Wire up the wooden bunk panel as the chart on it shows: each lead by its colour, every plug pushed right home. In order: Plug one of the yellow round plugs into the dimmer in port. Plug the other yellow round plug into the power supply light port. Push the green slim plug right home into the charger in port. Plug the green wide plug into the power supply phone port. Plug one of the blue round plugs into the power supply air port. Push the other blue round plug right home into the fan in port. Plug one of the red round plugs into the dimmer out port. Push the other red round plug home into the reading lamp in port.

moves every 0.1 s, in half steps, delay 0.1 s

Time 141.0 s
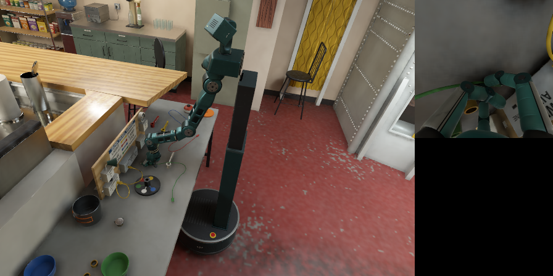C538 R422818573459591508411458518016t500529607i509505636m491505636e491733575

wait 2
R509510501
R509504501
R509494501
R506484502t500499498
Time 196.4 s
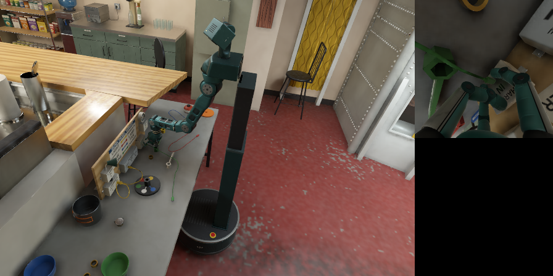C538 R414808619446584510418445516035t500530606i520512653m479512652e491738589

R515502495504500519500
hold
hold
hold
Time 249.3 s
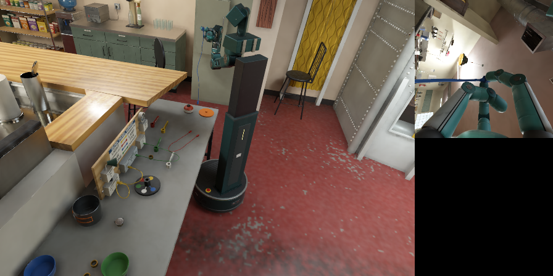C538 R505622719456456422521410539020t500529603i511506648m488507648e536698763

hold
hold
hold
hold
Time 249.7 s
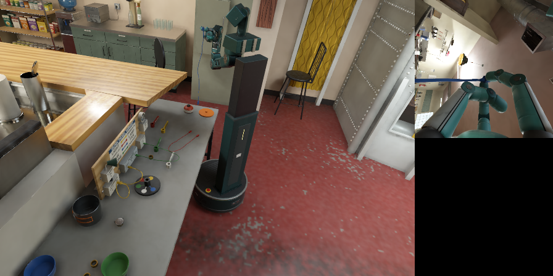C538 R505622719456456422521410539020t500529603i511506648m488507648e536698763

hold
hold
hold
hold
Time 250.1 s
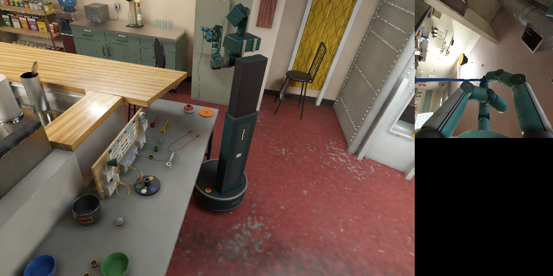C538 R504622719456456422521410539020t500529603i511506648m488507648e536698763

hold
hold
hold
hold
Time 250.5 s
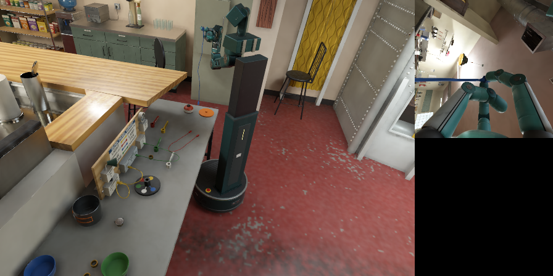C538 R505622719456456422521410539020t500529603i511506648m488507648e536698763

hold
hold
hold
hold
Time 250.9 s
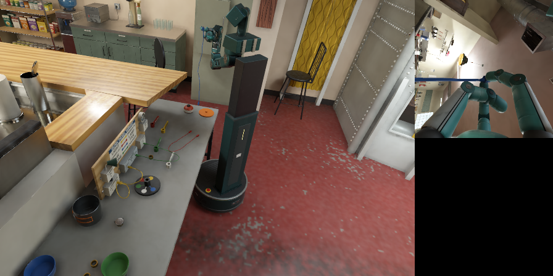C538 R505622719456456422521410539020t500529603i511506648m488507648e536698763

hold
hold
hold
hold
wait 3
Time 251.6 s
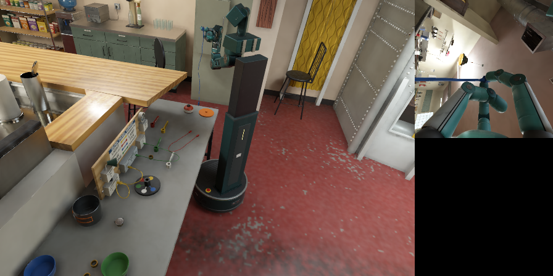C538 R505622719456456422521410539020t500529603i511506648m488507648e536698763

B499500497
B495500489
B490500479
B485500472
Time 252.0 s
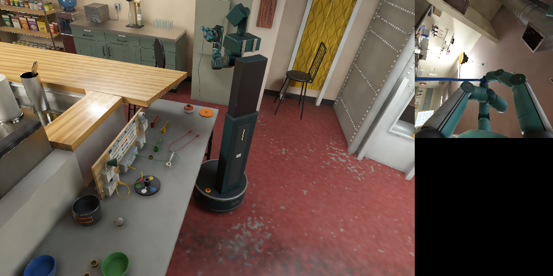C538 R506623720454456423522410538020t500529603i511506648m488507648e538698763

R508498496 B481500466
B477501458
B473501449
B470501444
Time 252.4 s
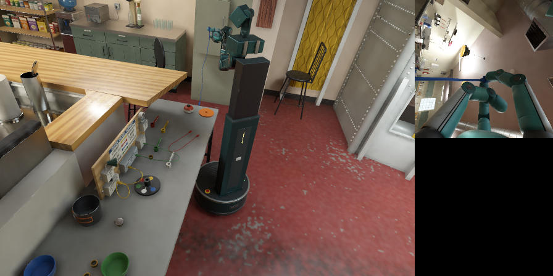C538 R517622720444456430527410535020t500529603i511506648m488507648e553698760

R501500498 B467501440
B465501433
R501500498500502500500 B463502427
B462502422
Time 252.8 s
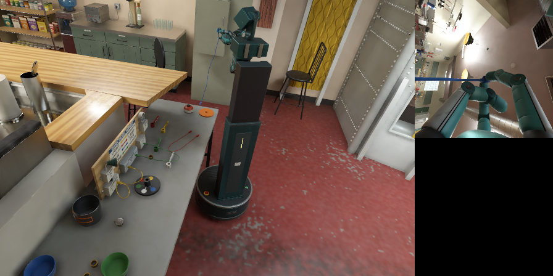C538 R534623717431456442534410529020t500529603i511506648m488507648e576698749

B462502421
B462502421
B461502420
B462502422
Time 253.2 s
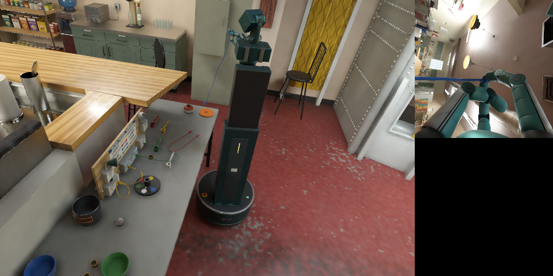C538 R553623710419456461540410520020t500529603i511506648m488507648e601698731

B465502425
B467502429
B469501435
R498500503 B472501442
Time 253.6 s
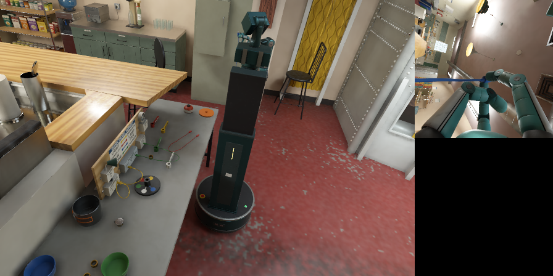C538 R566622700413456478543410511020t500529603i511506648m488507648e619698708

B477501448
R496500502 B480501456
B485500466
B489500475
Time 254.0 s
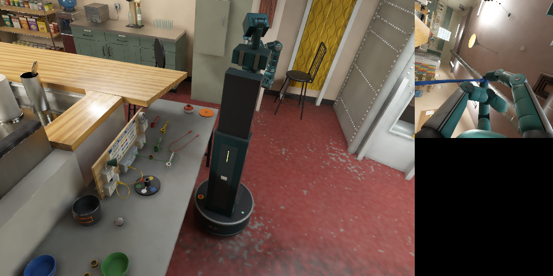C538 R575622690411456492544410504020t500529603i511506648m488507648e629698691

R499500504500498500500 B494500484
B496500493
B493500504
R499500502 B484500513
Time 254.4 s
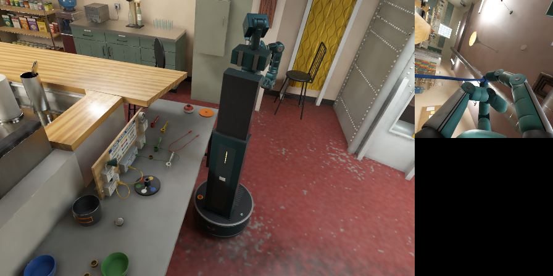C538 R577622688410456494544410503020t500529603i511506648m488507648e631698686

B473499525
B463499536
R490498486 B455498545
B447497551
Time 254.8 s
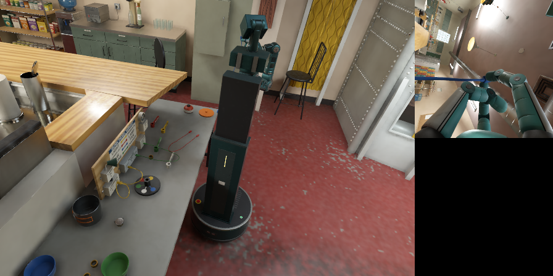C538 R569623680411456489544410506020t500529603i511506648m488507648e622698680

B440497558
B435496561
R502498497 B432495565
B429495567
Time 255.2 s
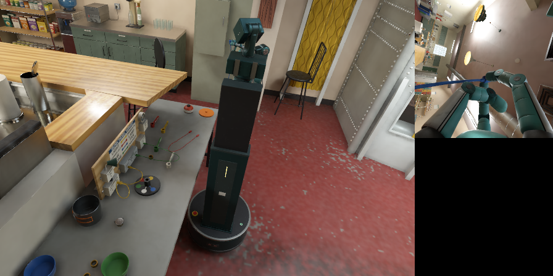C538 R546623651414456473542410514020t500529603i511506648m488507648e602698664

B428495566
B428495565
B430495563
B434496559
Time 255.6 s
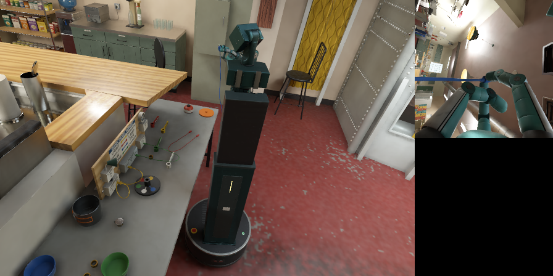C538 R528622616421456457539410521020t500529603i511506648m488507648e581698641

B440496554
B446497548
B453497542
B462498534
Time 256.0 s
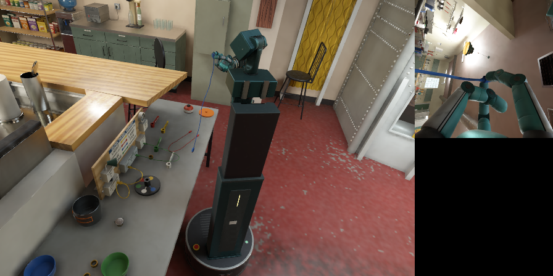C538 R520622588428456446535410526020t500529603i511506648m488507648e568698617

B471498525
B480499515
R502502508 B491499507
B499499505
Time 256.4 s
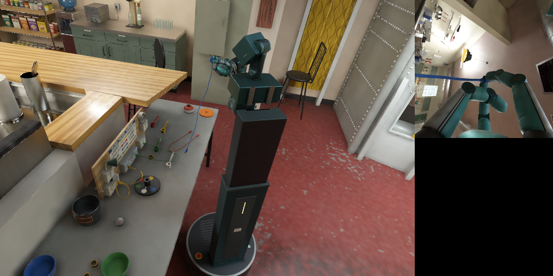C538 R518622571433456441533410529020t500529603i511506648m488507648e562698604

B503499511
B505499522
B508499532
B510499541
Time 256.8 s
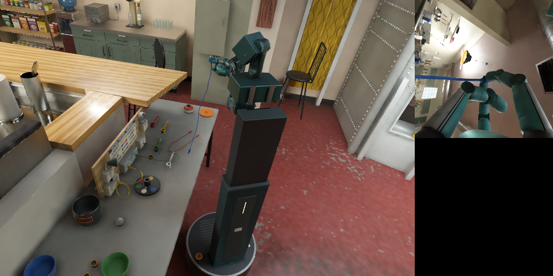C538 R516623572435456439532410531020t500529603i511506648m488507648e560698605

R497498498 B512500550
B514500557
B515500563
B517500570
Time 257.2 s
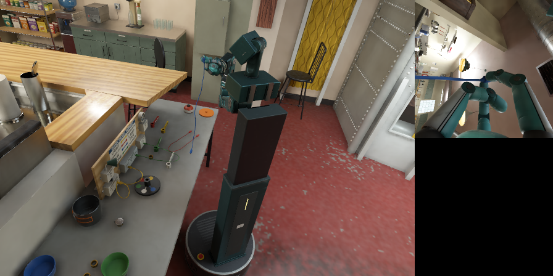C538 R506622569444456430527410535020t500529603i511506648m488507648e546697608

R498500499 B519501577
B520501583
B521501587
B521501589
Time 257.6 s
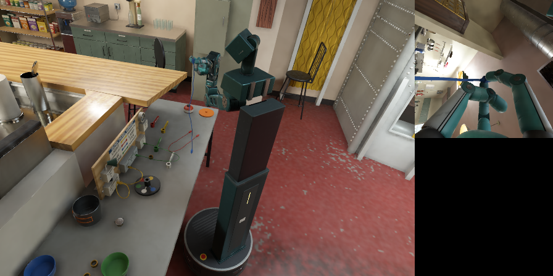C538 R492622563459456420520410540020t500529603i511506648m488507648e524697609

B522502592
B522502593
B523502592
R499500497 B522502591
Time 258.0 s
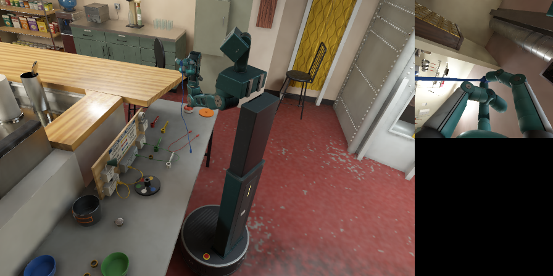C538 R478622552480456413509410543020t500529603i511506648m488507648e498698605

B522502589
B521502585
R501500498 B520502580
B518501574
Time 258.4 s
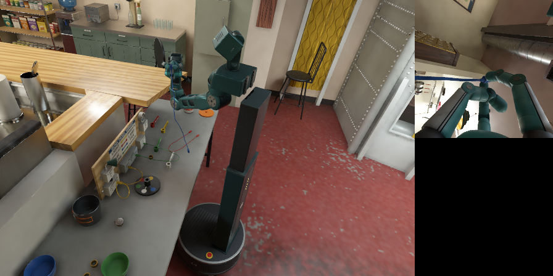C538 R467622538502456410499410544020t500529603i511506648m488507648e474698594

B517501568
B515501561
B514501554
B511501544
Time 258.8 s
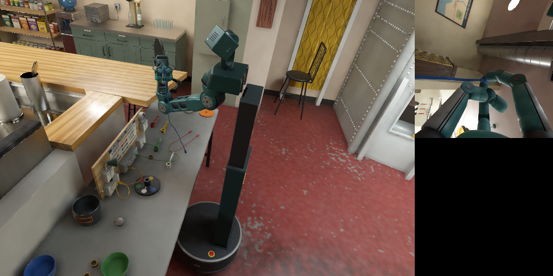C538 R461622526518456412491410543020t500529603i511506648m488507648e457698581

B509501535
R502500501 B507501526
R503498502 B505500516
B502500507
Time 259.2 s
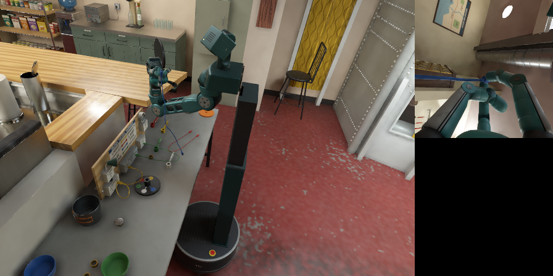C538 R459623519527456414486410542020t500529603i511506648m488507648e449698573

hold
hold
R502500501
hold
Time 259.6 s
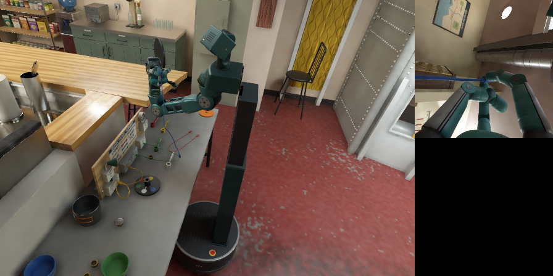C538 R459622519527456415486410542020t500529603i511506648m488507648e448698572

hold
hold
hold
hold
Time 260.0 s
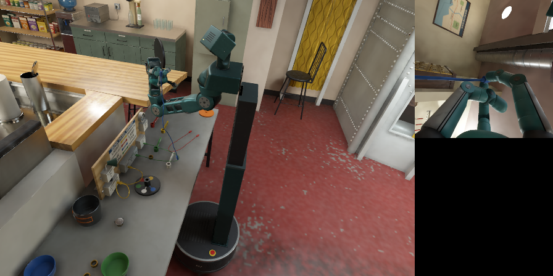C538 R459622519527456414486410542020t500529603i511506648m488507648e448698572

hold
hold
hold
hold
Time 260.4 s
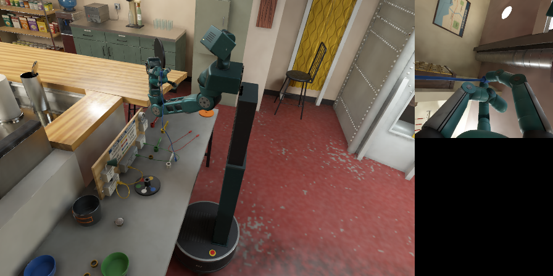C538 R459622519527456414486410542020t500529603i511506648m488507648e448698572

hold
hold
hold
hold
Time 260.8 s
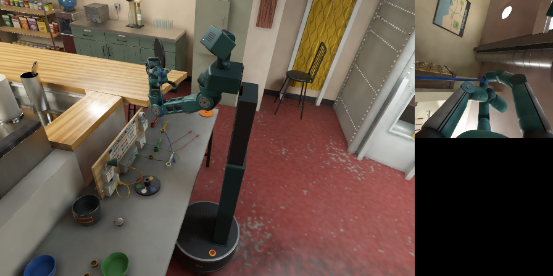C538 R459622519527456414486410542020t500529603i511506648m488507648e448698572

hold
hold
hold
hold
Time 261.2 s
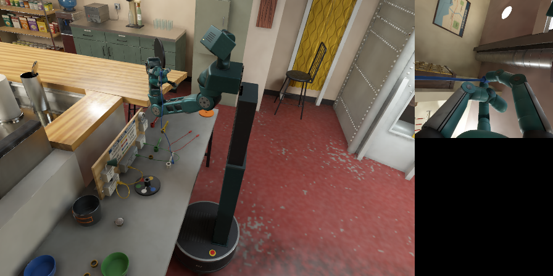C538 R459622519527456414486410542020t500529603i511506648m488507648e448698572

hold
hold
hold
hold
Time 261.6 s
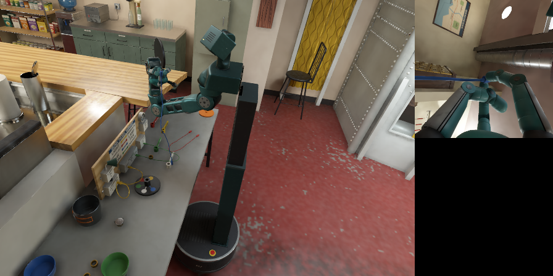C538 R459622519527456414486410542020t500529603i511506648m488507648e448698572

hold
hold
hold
hold
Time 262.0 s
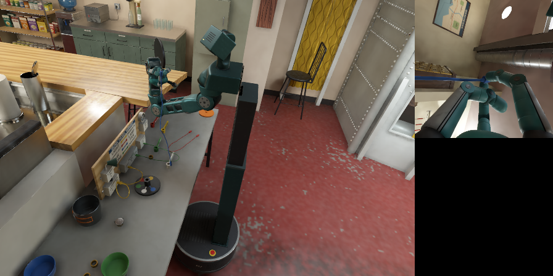C538 R459622519527456414486410542020t500529603i511506648m488507648e448698572

hold
hold
hold
hold
